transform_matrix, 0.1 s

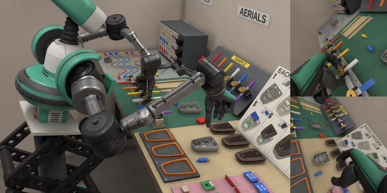R 398 -497 174, 0 0 -100, 91 41 0, 50, tips 15 14 125, 24 79 125, 7 80 125, -10 41 66, -21 40 59. L 403 -63 73, 0 1 -100, -33 -94 -1, 34, tips 15 -22 124, 24 -71 125, 6 -72 125, -10 -40 66, -21 -39 60. Base. Camera -244 -1181 670, 45 79 -42, 88 -48 4
right matrix: -0.410 0.912 -0.003 0.398 0.912 0.410 0.000 -0.497 0.001 -0.003 -1.000 0.174; gripper: 0.050; thumb: 0.015 0.014 0.125; index: 0.024 0.079 0.125; middle: 0.007 0.080 0.125; ring: -0.010 0.041 0.066; little: -0.021 0.040 0.059
left matrix: 0.945 -0.328 0.004 0.403 -0.328 -0.945 0.007 -0.063 0.001 -0.008 -1.000 0.073; gripper: 0.034; thumb: 0.015 -0.022 0.124; index: 0.024 -0.071 0.125; middle: 0.006 -0.072 0.125; ring: -0.010 -0.040 0.066; little: -0.021 -0.039 0.060
base: 0.000 0.000 0.000

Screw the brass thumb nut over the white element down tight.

right matrix: -0.410 0.912 -0.004 0.398 0.912 0.410 0.000 -0.497 0.002 -0.004 -1.000 0.173; thumb: 0.015 0.015 0.125; ring: -0.010 0.041 0.065; little: -0.021 0.040 0.058
left matrix: 0.942 -0.336 -0.005 0.404 -0.336 -0.942 0.008 -0.063 -0.008 -0.006 -1.000 0.073; gripper: 0.033; thumb: 0.015 -0.023 0.124; index: 0.024 -0.070 0.125; middle: 0.006 -0.071 0.125; little: -0.021 -0.039 0.059
